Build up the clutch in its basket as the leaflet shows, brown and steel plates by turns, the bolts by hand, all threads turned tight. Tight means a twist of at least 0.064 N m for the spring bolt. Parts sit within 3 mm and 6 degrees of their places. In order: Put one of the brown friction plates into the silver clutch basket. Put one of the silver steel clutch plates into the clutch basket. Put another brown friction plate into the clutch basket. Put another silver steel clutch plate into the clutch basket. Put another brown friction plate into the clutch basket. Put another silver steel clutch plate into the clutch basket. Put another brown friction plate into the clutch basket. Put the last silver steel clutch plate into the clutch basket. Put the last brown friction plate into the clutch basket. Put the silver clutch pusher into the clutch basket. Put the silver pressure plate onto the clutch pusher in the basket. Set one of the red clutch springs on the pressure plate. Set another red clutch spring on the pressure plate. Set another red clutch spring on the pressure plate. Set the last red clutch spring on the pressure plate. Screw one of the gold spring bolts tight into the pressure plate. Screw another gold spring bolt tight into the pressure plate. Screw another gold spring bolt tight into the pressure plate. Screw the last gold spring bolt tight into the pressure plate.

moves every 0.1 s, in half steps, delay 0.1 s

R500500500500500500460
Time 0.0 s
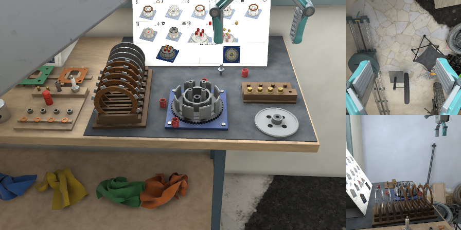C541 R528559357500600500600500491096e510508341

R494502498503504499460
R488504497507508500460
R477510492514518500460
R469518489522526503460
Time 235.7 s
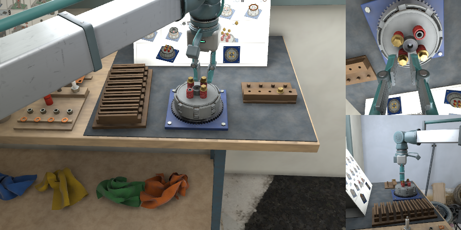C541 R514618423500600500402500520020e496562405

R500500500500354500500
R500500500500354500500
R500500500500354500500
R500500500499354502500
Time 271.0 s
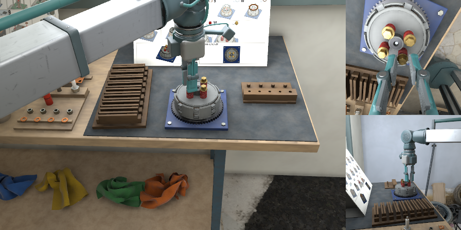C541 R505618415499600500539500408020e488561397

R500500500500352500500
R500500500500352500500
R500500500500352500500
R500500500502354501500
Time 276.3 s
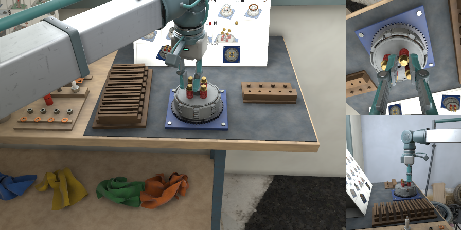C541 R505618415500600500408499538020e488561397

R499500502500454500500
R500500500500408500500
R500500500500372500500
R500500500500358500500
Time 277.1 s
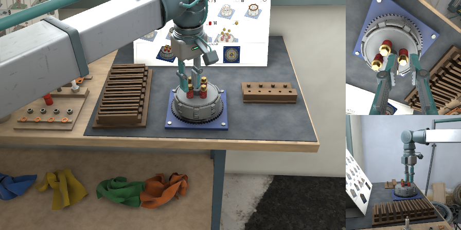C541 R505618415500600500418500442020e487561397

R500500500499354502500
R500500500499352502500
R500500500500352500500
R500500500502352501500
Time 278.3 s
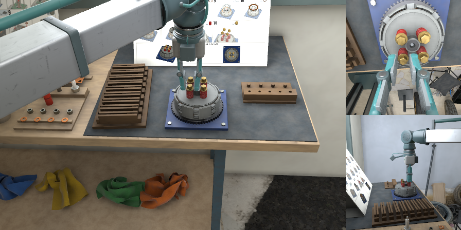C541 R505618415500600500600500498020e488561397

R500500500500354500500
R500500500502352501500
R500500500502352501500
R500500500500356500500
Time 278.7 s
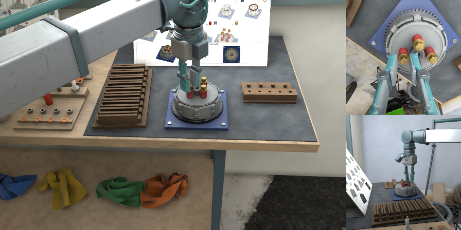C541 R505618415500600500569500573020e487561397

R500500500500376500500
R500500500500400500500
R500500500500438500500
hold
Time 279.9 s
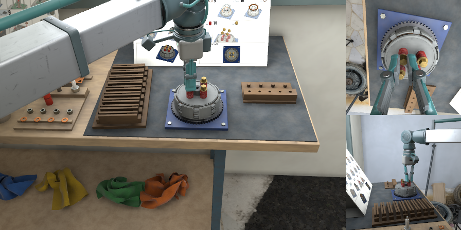C541 R505618415500600500488500599011e488561397

hold
R499500497500546500500
R499500497500592500500
R499500497499632502500
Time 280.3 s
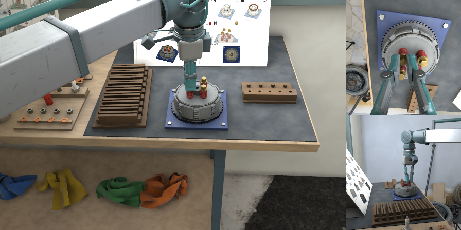C541 R505618415500600500499500600011e488561397

R499500497499644502500
R499500497499648502500
R499500497499648502500
R499500497499648502500
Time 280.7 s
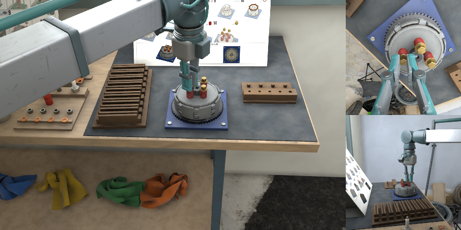C541 R505618415499600501571500571011e488561397

R499500497499648502500
R499500497497650501500
R499500497497650501500
R499500497499650502500
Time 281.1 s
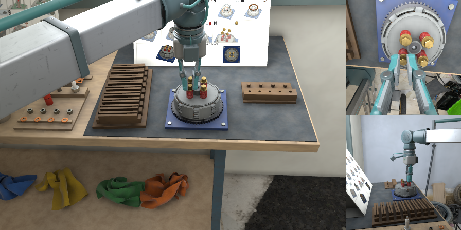C541 R505618415500600501600500495011e488561397

R499500497499648502500
R499500497499648502500
R499500497499648502500
R499500497499648502500
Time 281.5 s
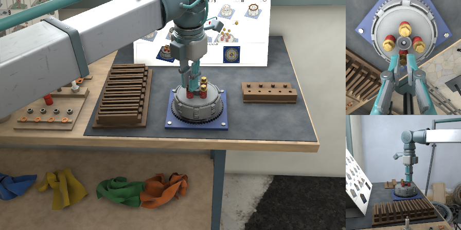C541 R505618415500600501563501423011e488561397

R499500497499648502500
R499500497499648502500
R499500497499650502500
R499500497497650501500
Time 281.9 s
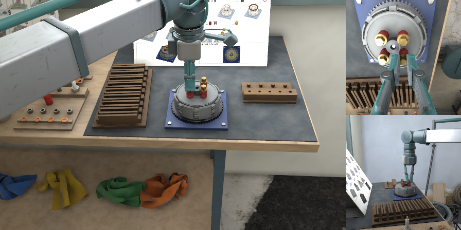C541 R505618415500600501485501401011e488561397

R499500497497650501500
R499500497497648501500
R499500497500648500500
R499500497500648500500
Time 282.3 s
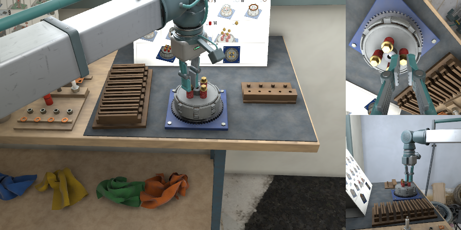C541 R505618415500600500416500445011e487561397

R499500497500646500500
R499500497499626502500
R499500497499602502510
R499500497499564502509
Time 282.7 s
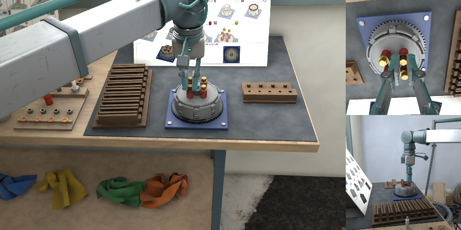C541 R505618415500600501402500519011e487562397

hold
hold
R502500501500496500500
R502500501500454500500
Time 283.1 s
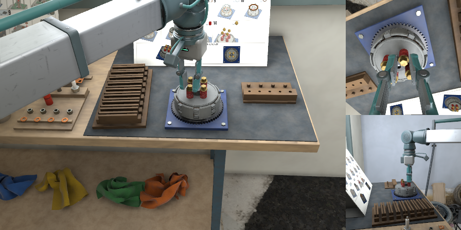C541 R505618415500600500408500539020e488562397

R500500500500408500500
R500500500500372500500
R500500500501358498500
R500500500501354498500
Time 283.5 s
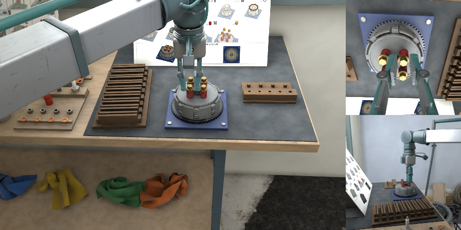C541 R505618415500600500400500491020e488562397

R500500500501354498500
R500500500500354500500
R500500500500354500500
R500500500500352500500
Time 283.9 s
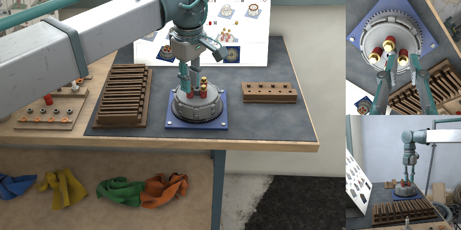C541 R505618415500600501440501420020e487562397

R500500500500352500500
R500500500500352500500
R500500500500354500500
R500500500500354500500
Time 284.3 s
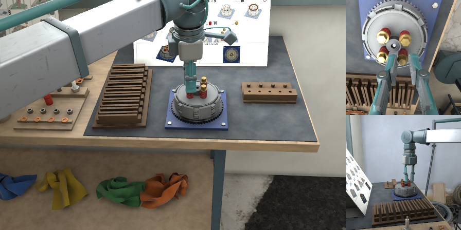C541 R505618415500600501519501402020e488562397

R500500500500354500500
R500500500500352500500
R500500500500352500500
R500500500500352500500
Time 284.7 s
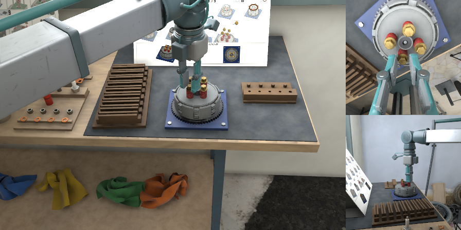C541 R505618415499600500586501448020e488562397

R500500500500354500500
R499500502500354500500
R499500502500354500500
R500500500502352501500
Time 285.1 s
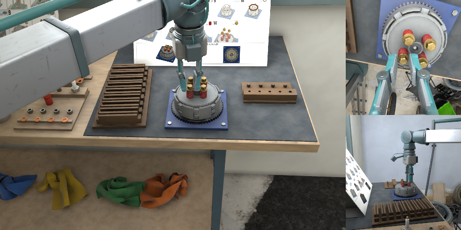C541 R505618415499600500596501529020e488562397

R500500500502352501500
R500500500502352501500
R500500500501358498500
R500500500501376498500
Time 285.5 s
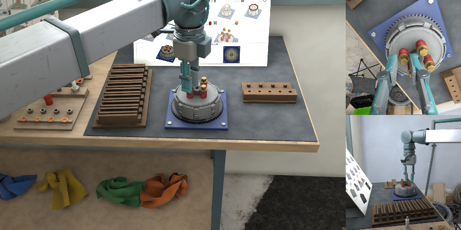C541 R505618415499600500543501590020e488562397

R500500500501400498500
R500500500500438500500
R500500500500468500500
hold
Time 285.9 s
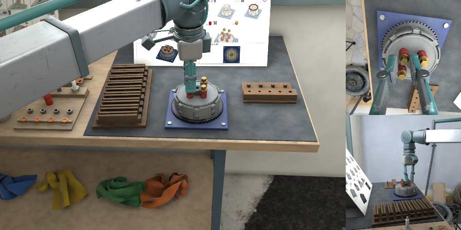C541 R505618415500600500490500600020e488562397

R500500500500498500480
hold
hold
hold
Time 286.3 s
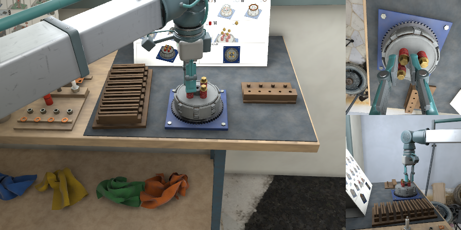C541 R505618415500600500488500599015e488562397

hold
hold
hold
hold
R499500497500546500500
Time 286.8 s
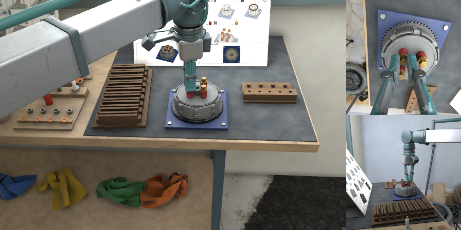C541 R505618415500600500488500599012e488562397

R499500497500592500500
R499500497500632500500
R501500498499644502500
R499500497499648502500
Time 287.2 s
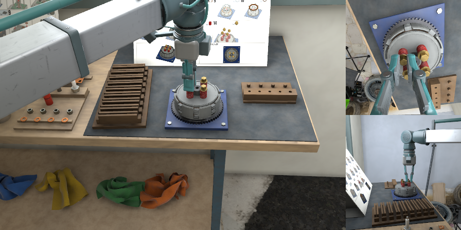C541 R505618415500600500536500593011e488562397

R499500497499648502500
R499500497498648499500
R499500497497648501500
R499500497497648501500
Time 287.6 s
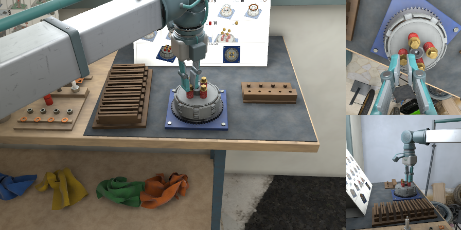C541 R505618415500600501593500536011e488562397

R499500497499648502500
R499500497500648500500
R499500497500648500500
R499500497499650502500
